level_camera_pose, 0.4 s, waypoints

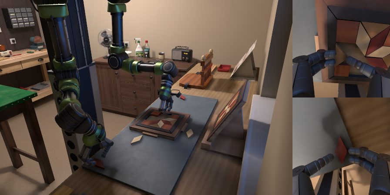R -215 545 661, 0 100 0, -73 0 -68, 32, tips 0 -25 129, 12 24 131, -12 24 131. L 82 535 1023, 0 100 0, -47 0 -88, 21, tips 0 19 128, 12 -19 131, -12 -20 131. Base. Camera 581, -2 39 92, 100 5 0
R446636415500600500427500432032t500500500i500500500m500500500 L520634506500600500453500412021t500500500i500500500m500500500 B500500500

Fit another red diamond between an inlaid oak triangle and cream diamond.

R446639416500600500425500434032 L520635506500600500454500411007t500493496i500505497m500504498
